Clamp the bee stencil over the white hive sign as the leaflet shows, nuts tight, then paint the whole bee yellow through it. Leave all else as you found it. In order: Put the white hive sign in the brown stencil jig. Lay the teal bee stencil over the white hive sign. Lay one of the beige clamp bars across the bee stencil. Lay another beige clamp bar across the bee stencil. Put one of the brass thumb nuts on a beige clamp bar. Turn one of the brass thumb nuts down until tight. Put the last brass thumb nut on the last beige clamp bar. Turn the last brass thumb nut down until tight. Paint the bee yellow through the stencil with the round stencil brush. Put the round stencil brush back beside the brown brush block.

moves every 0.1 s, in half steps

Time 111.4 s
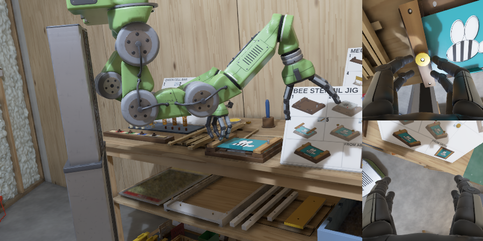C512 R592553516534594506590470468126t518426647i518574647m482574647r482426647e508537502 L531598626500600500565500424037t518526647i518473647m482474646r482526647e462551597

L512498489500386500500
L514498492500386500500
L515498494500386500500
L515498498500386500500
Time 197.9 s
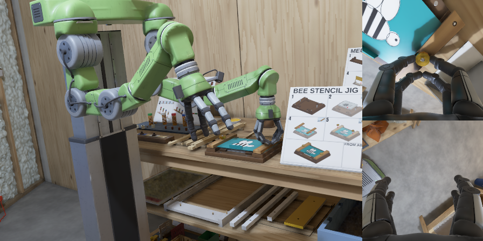C512 R512553469526594478534470411126t518426647i518574647m482574647r482426647e446537523 L576600591500600500600500491024t519519647i518479646m482493642r482507642e504549616

L480496506500620500500t500491497i500512496m500498501r500502501
L482498511500618500500t500492498i500510497m500496502r500504502
L486498511500592500500t500494498i500508498m500495502r500505502
L493498507500548500500t500494498i500507498m500495502r500505502
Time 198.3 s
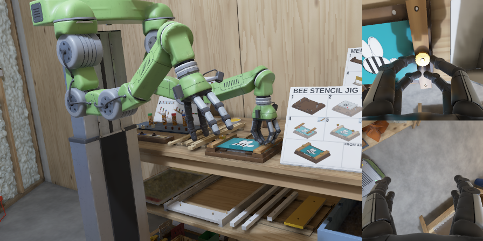C512 R512553469526594478534470411126t518426647i518574647m482574647r482426647e446537523 L573599592500600500564500423025t519520647i518479647m482490644r482511644e500546617

L496498501500514500500t499495498i500506498m500495501r500505501
L498498500i500505498
Lt499493498i500508498m500500499r500500499
L495498503500512500500m500502500r500498500
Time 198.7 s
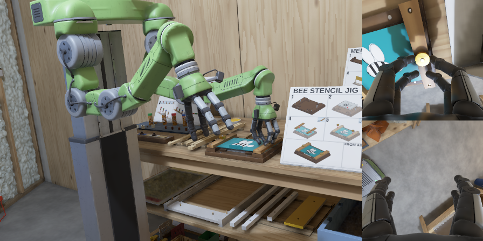C512 R512553469526594478534470411126t518426647i518574647m482574647r482426647e446537523 L573599592500600500559500419026t518520647i518478647m482486645r482515645e500546617

L493498505500534500500t500491497i500512496m500505498r500495498e498502502
L495498507500540500500i500512496m500505499r500495499
Lt500490497i500513496
L498498502500506500500t500492498i500511497m500501500r500499500
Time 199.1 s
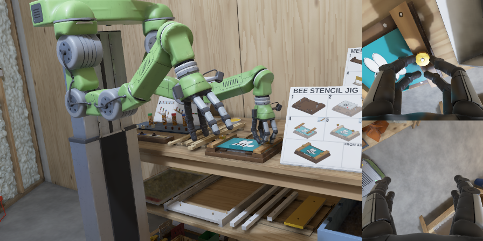C512 R512553469526594478534470411126t518426647i518574647m482574647r482426647e446538523 L572599593500600500541500409023t518519647i518480646m482491643r482510643e500546617

Li500509497m500499500r500501500
Lt500494498i500507498m500496501r500504501
L497498504500508500500t500496499i500505499m500494502r500506502
Re502498498 L497500506500522500500e500506500
L497500506500532500500
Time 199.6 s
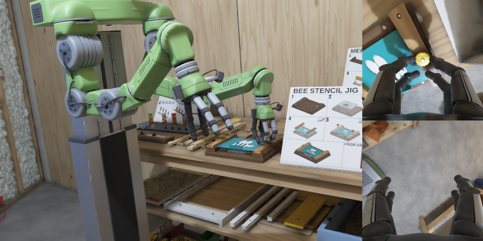C512 R512553469526594478534470411126t518426647i518574647m482574647r482426647e446537523 L572599593500600500534500406024t519519647i518479647m482486645r482514645e500546618

L495498507500536500500i500504499
L495498505500530500500t500496498m500499500r500501500
hold
Lm500499500r500501500
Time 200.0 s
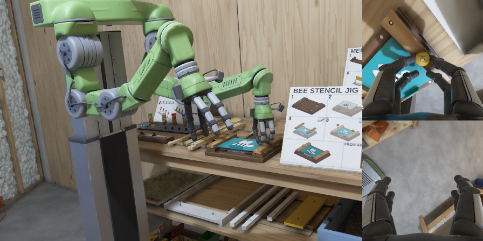C512 R512553469526594478534470411126t518426647i518574647m482574647r482426647e446537523 L572599594500600500515500401024t519520647i518479647m482485645r482516645e499546618

Lt499494498i500507497m500503499r500497499
Lt499490496i500513495m500508497r500492497
Lt500495499i500506498m500504499r500496499
Lt501500500i500499501m500497501r500503501
L498498502t500502500i500498501m500494502r500506502
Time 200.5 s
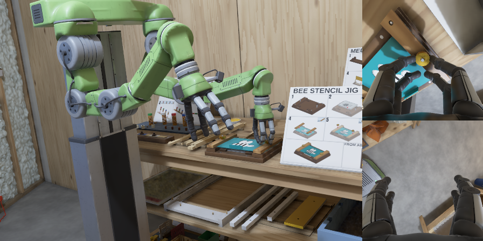C512 R512553469526594478534470411126t518426647i518574647m482574647r482426647e446537523 L572599594500600500516500401025t519520647i518479647m482489644r482512644e499546618

Lt500502500i500498500m500494501r500506501
Lt500502500i500498500m500495501r500505501
Lt500503500i500497500m500496500r500504500
Lt500505500i500496500m500492501r500507501
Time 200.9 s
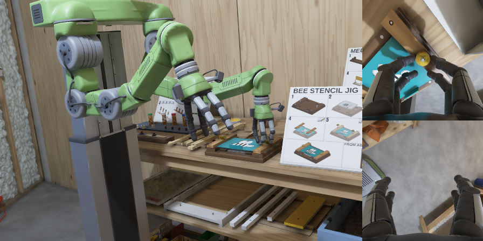C512 R512553469526594478534470411126t518426647i518574647m482574647r482426647e446537523 L572599594500600500516500401030t519523647i518477647m482482645r482519645e499546618

Lm500493501r500507501
Lm500494501r500506501
hold
L500488502t499503500i500497500m500495501r500505501
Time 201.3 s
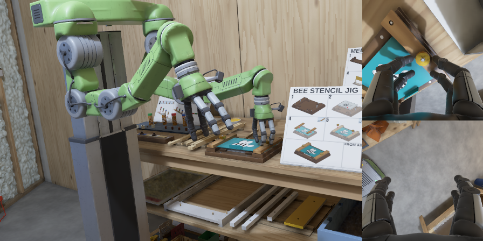C512 R512553469526594478534470411126t518426647i518574647m482574647r482426647e446537523 L572599594500600500516500401037t519527647i518474647m482475646r482525646e499546618

L501468504500500498500m500496500r500504500
L509446514499498494500
L522430531498496487500
L536424548497492483500
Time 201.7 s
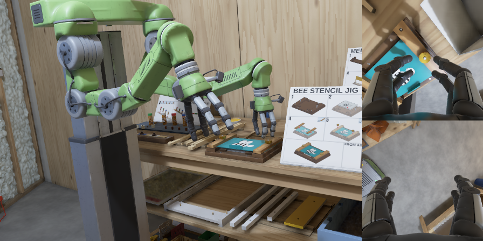C512 R512553469526594478534470411126t518426647i518574647m482574647r482426647e446537523 L575590597504600499517499401042t518529647i518471647m482471646r482529646e499542619

L545424562498490479500
L547432572498488479500
L543438582498488479500
L527454591500488482500
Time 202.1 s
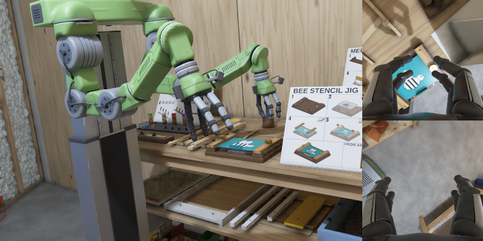C512 R512553469526594478534470411126t518426647i518574647m482574647r482426647e446537523 L585576611519598498524493403042t518529647i518471647m482471646r482529646e501540622

L509472602503486486500
L495488607506484491500
L493494611505482493500
L495498611505484493500
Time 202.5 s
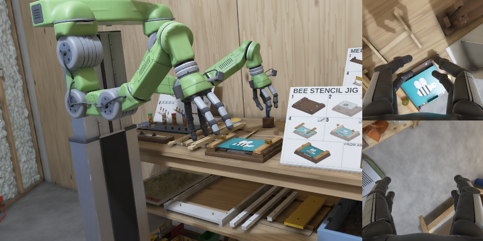C512 R512553469526594478534470411126t518426647i518574647m482574647r482426647e446537523 L586572633526596502534493406042t518529647i518471647m482471646r482529646e499541626

L501498610506484491500
L509500610507482493500
L515500609507482495500
L520500608505482497500
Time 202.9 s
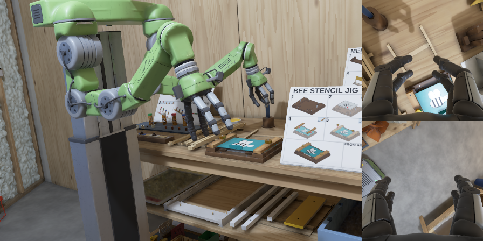C512 R512553469526594478534470411126t518426647i518574647m482574647r482426647e446537523 L589572656530595509544494411042t518529647i518471647m482471646r482529646e501542631

L524498609502484500500
L526498609501484506500
L528496609498484512500
L528498609495484517500
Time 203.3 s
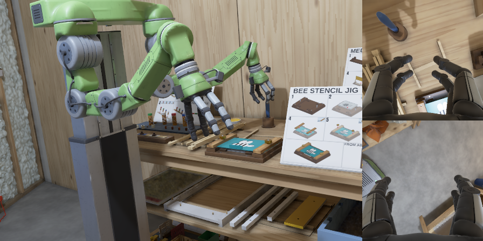C512 R512553469526594478534470411126t518426647i518574647m482574647r482426647e446537523 L594572679525596511555496416042t518529647i518471647m482471646r482529646e513538641

L528498609490484520500
L526498605488484522500
L526496595488484522500
L521498580490488520500
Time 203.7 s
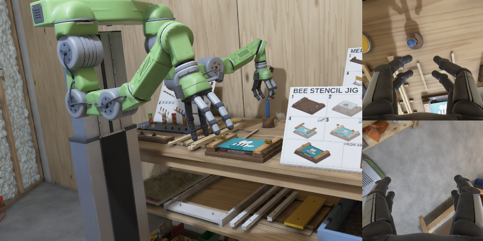C512 R512553469526594478534470411126t518426647i518574647m482574647r482426647e446538523 L600573700507600504564498423042t518529647i518471647m482471646r482529646e531524657

L512506555493492515500
L504514531495494507500
L500510512
L500502500500500500500
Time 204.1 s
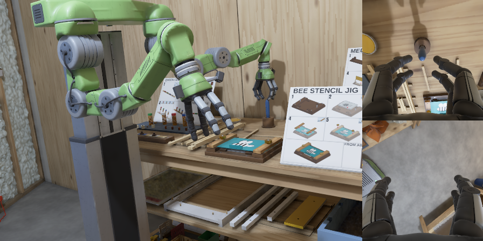C512 R512553469526594478534470411126t518426647i518574647m482574647r482426647e446538523 L602575709499600499568500426042t518529647i518471647m482471646r482529646e538516665

hold
hold
L496498499i500499500m500499501r500501501
Lt500509502i500491502m500491503r500509503
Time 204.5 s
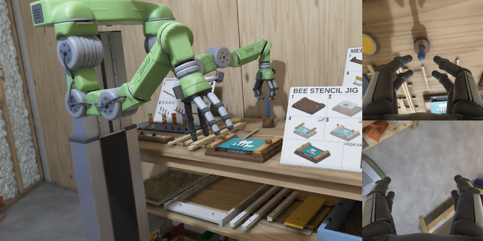C512 R512553469526594478534470411126t518426647i518574647m482574647r482426647e446538523 L602575708499600500567500426043t518529647i518471647m482471647r482529647e539516665

Lt500524504i500476504m500476504r500524504
Lt500537501i500464501m500464501r500536501
Lt500534497i500464497m500464497r500535497
Lr500523496
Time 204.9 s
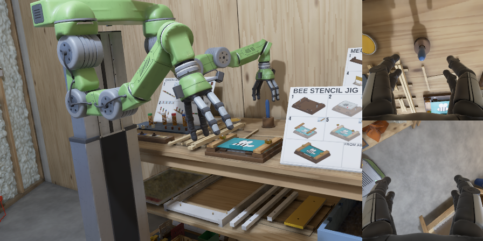C512 R512553469526594478534470411126t518426647i518574647m482574647r482426647e446538523 L602575708499600500567500426111t518565649i518437650m482437650r482563650e538516665

Lt500511497
hold
hold
L498504500t500497501i500501500m500501500r500500499
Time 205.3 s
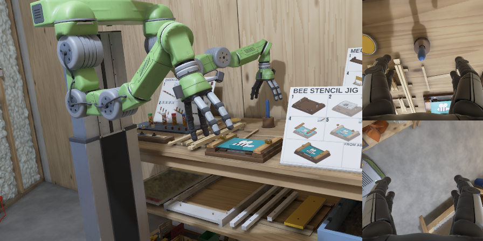C512 R512553469526594478534470411126t518426647i518574647m482574647r482426647e446538523 L602575708499600500567500426126t518576646i518426647m482426647r482573647e538516665

L498512500t500487500i500507500m500507500r500494500e500514500
L496514499t500487500i500512500m500512500r500488500
L496514499t500490500i500511500m500511500r500488500
L496512501t500493500i500511500m500510500r500489500
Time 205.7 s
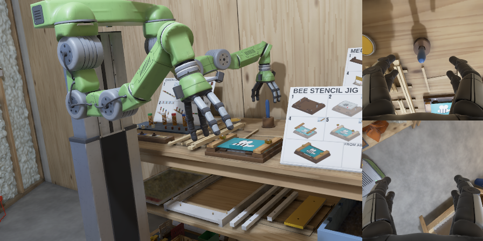C512 R512553469526594478534470411126t518426647i518574647m482574647r482426647e446538523 L602578708499600500567500426109t518562647i518437647m482437647r482562647e539519665

L494514499t500494500i500511500m500511500r500489500
L494514499t500495500i500511500m500511500r500489500
L496514499t500495500i500511500m500511500r500489500
L496514499t500494500i500511497m500511498r500489497
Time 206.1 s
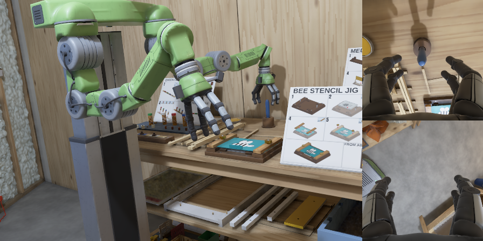C512 R512553469526594478534470411126t518426647i518574647m482574647r482426647e446538523 L602581708499600500567500426089t518555647i518450647m482450647r482550647e538521665

L496514499t500492499i500511492m500511493r500489492
L496514499t500492500i500512487m500512488r500488487
L496514499t500491497i500512487m500512486r500488487
L496514499t500491494i500511491m500511490r500489491
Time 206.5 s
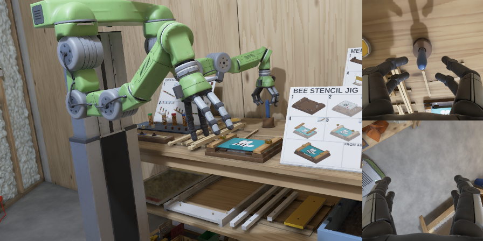C512 R512553469526594478534470411126t518426647i518574647m482574647r482426647e446538523 L602585708499600500567500426063t518545646i518466635m482466636r482534635e538522665

L496514499t500491491i500510496m500510495r500490496
L496512499t500490487i500503498m500503498r500498498
L496512499t500489489i500504499m500504499r500496499
L496514501t500491494i500502500
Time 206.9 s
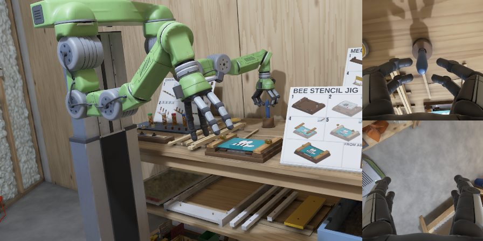C512 R512553469526594478534470411126t518426647i518574647m482574647r482426647e446538523 L602588708499600500567500426042t518532633i518474630m482474631r482526630e538524665

L496514501t500493498
L496514499t500501502i500502499m500503499r500498499
L496514499500500498500t500498500i500513495m500513495r500488495
L496514499t500498499i500501500m500500501r500500501
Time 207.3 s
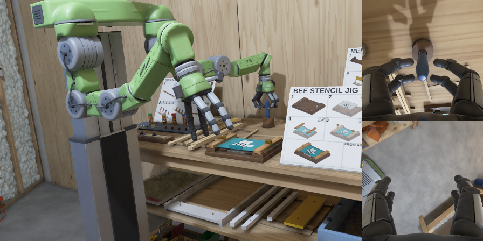C512 R512553469526594478534470411126t518426647i518574647m482574647r482426647e446538523 L602591709500600500567500426033t518528632i518478629m482479629r482522629e538526665

L496514499
L496512499i500494503m500494503r500506503
L496512499t500499500
L496514499m500499500r500501500
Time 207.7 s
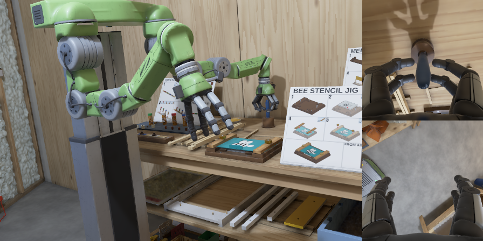C512 R512553469526594478534470411126t518426647i518574647m482574647r482426647e446538523 L601595709500600500567500426031t518524630i518477631m482477631r482524631e538528665

L496514499i500499500
L496514499
L496512499
L496514499
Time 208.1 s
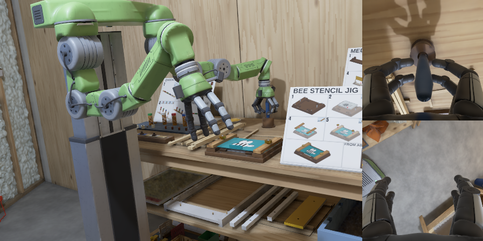C512 R512553469526594478534470411126t518426647i518574647m482574647r482426647e446538523 L601598709500600500567500426032t518524631i518476631m482476631r482524631e538529665

L496514499
L496514499
L498512502
L496514499
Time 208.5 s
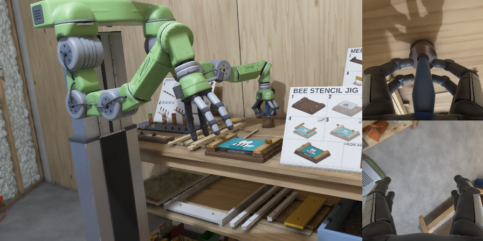C512 R512553469526594478534470411126t518426647i518574647m482574647r482426647e446538523 L601601709500600500567500426032t518524631i518476631m482476631r482524631e538530665

L496512499
hold
hold
hold
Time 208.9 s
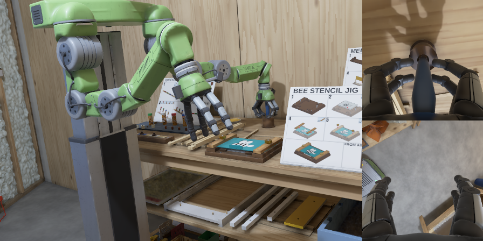C512 R512553469526594478534470411126t518426647i518574647m482574647r482426647e446538523 L601602709501600500567500426032t518524631i518476631m482476631r482524631e538531665

Lt500497500i500503500m500503500r500497500
Lt500495500i500505500m500505500r500495500
L494510497i500505500m500505500r500495500
Lt500497500i500505500m500505500r500495500
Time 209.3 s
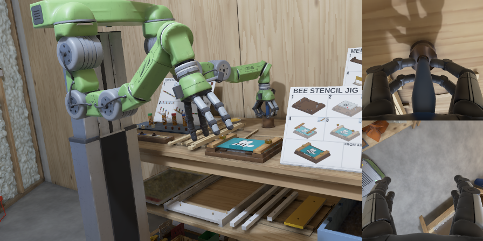C512 R512553469526594478534470411126t518426647i518574647m482574647r482426647e446538523 L601602709501600501567500426024t518520631i518480631m482480631r482520631e538531665

Lt500498500i500505500m500505500r500495500
Lt500498500i500505500m500505500r500495500
Lt500497500i500505500m500505500r500495500
Lt500496500i500501500m500505500r500495500
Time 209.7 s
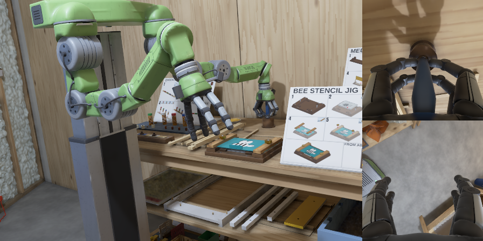C512 R512553469526594478534470411126t518426647i518574647m482574647r482426647e446538523 L601602709501600501567500426017t518517631i518484631m482485631r482514631e538531665

Lt500496500m500505500r500495500
Lt500501500m500505500r500495500
Lm500505500r500495500
Lm500505500r500495500
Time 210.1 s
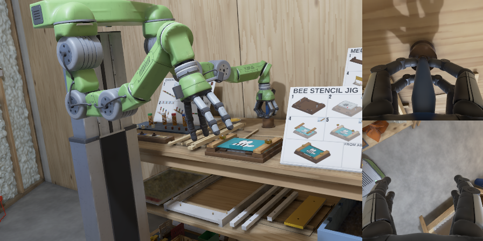C512 R512553469526594478534470411126t518426647i518574647m482574647r482426647e446538523 L602602709501600501567500426017t518517631i518484631m482491631r482509631e538531665

Lt500498499i500502499m500501499r500499499
Lt500491495i500512493m500510493r500491493
Lt500484491i500522486m500518485r500482485
Lt500481488i500527481m500523481r500477481
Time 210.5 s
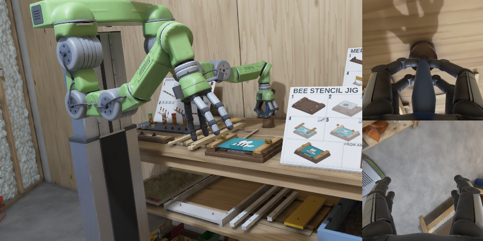C512 R512553469526594478534470411126t518426647i518574647m482574647r482426647e446538523 L601602709501600501567500426013t518515630i518486630m482494629r482506629e538531665

hold
Lt501482488i500527481m500523483r500477483
L494506497
L494492497
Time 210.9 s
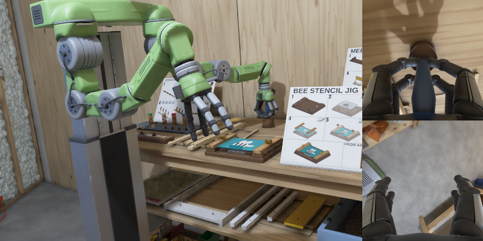C512 R512553469526594478534470411126t518426647i518574647m482574647r482426647e446538523 L601602709501600501567500426012t519514630i518486630m482495629r482505629e538531665

L494472497
L496440499500500500500
L496420499502500498500
L494424499506500491500
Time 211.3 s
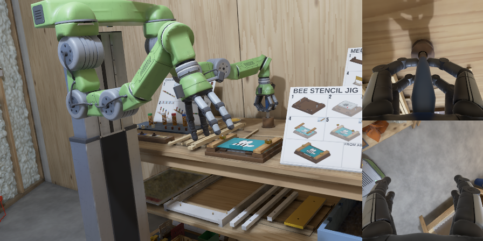C512 R512553469526594478534470411126t518426647i518574647m482574647r482426647e446538523 L601592709501600501567500426012t519514630i518486631m482495629r482505629e537528664

L494442497511500484500
L494462497517500477500
L494476499519500473500
L494484499518500473500
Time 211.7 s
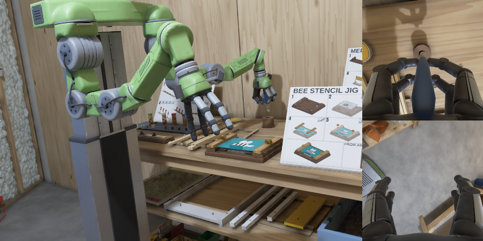C512 R512553469526594478534470411126t518426647i518574647m482574647r482426647e446538523 L601583709516598512567498426012t519514630i518486631m482495629r482505629e528535658

L496484499517500477500
L496486499514500482500
L496490499509500487500
L496494499503500493500
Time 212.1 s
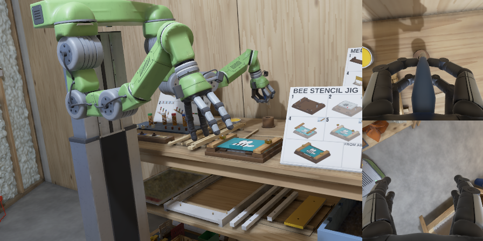C512 R512553469526594478534470411126t518426647i518574647m482574647r482426647e446538523 L601580709530593521567495426012t519514630i518486631m482495629r482505629e521542654

hold
hold
hold
hold
Li501527480r500477482 B498500500
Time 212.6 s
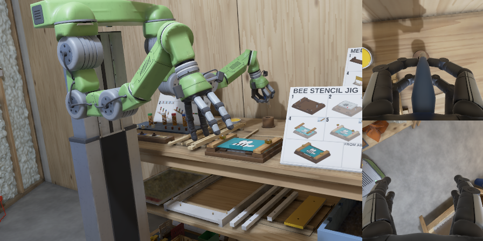C512 R512553469526594478534470411126t518426647i518574647m482574647r482426647e446538523 L601580709531593521567495426012t519514630i518486631m482495629r482505629e521543654

Li501527480 B496500500
Li501527480 B495500500
Li501527480 B494500500
Li502527480 B493500500
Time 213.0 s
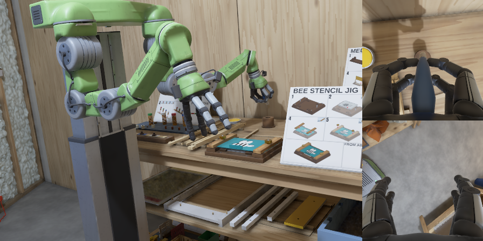C512 R511553470526594478534470411126t518426647i518574647m482574647r482426647e445538524 L600580710531593521567495426012t519514630i518486631m482495629r482505629e519543655

Li502527480 B491501500
Li502527480 B491501500
Li502527480 B490501500
Li502527480 B490500500
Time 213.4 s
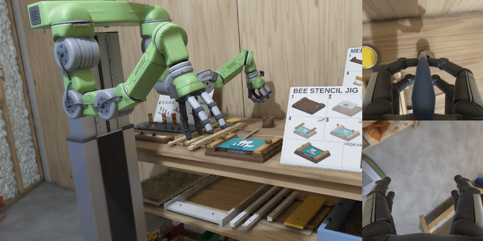C512 R508553473526594478534470411126t518426647i518574647m482574647r482426647e442538527 L597581713531593521567495426012t519514630i518486631m482495629r482505629e517543657

Lt499482487i502527480 B489500500
Li502527480 B489500500
Li502527480 B489501500
Li502527480 B489501500
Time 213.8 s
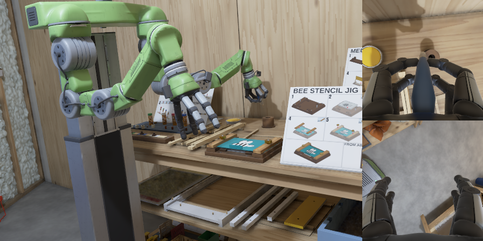C512 R505553475526594478534470411126t518426647i518574647m482574647r482426647e439538530 L594580715531593521567495426012t519514631i518486631m482495629r482505629e513543660

Li502527480 B489500500
Li502527480 B490500500
Li502527480 B492500500
Li502527480 B493501500
